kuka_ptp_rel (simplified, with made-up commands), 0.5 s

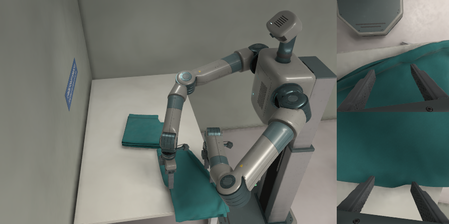R joints 83 -14 -111 61 -87 70 -110, 587 195 861, 0 0 -100, -11 99 0, 83. L joints 65 43 -97 135 61 -87 100, 381 174 862, -1 1 -100, -11 99 1, 80. Torso joints 788. Base. Camera 653 1152 2007, -5 -80 -60, -100 7 -1

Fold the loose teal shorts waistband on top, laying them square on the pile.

R: PTP_REL {A1 -2.55, A2 -0.88, A3 -0.97, A4 -3.10, A5 -0.81, A6 -1.12, A7 -1.52}
R: GRIP(79.8)
L: PTP_REL {A1 -2.42, A2 -0.35, A3 -1.00, A4 -2.58, A5 -2.92, A6 1.74, A7 -1.21}
